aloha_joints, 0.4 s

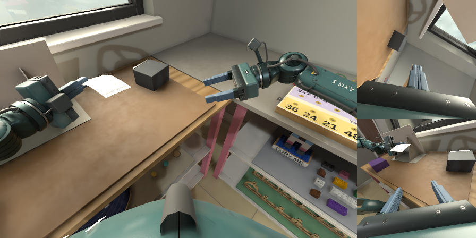R joints 68 52 -69 95 -44 53 -64, 496 -88 151, 5 93 -36, 100 -6 -2, 75. L joints 35 88 -52 137 -28 -30 32, 473 254 190, 94 -35 -4, 12 22 97, 0. Torso joints 256. Base. Head 0 46. Camera 110 0 425, 70 0 -72, 0 -100 0
[0.611, 1.544, -0.913, 2.398, -0.490, -0.530, 0.562, 0.00, 1.195, 0.901, -1.197, 1.658, -0.769, 0.920, -1.124, 0.68, 0.256, 0.000, 0.000, 0.000, 0.002, 0.798]

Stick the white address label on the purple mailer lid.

[0.611, 1.546, -0.912, 2.398, -0.493, -0.529, 0.565, 0.00, 1.196, 0.902, -1.197, 1.661, -0.770, 0.918, -1.123, 0.68, 0.256, -0.019, 0.018, 0.050, 0.005, 0.796]
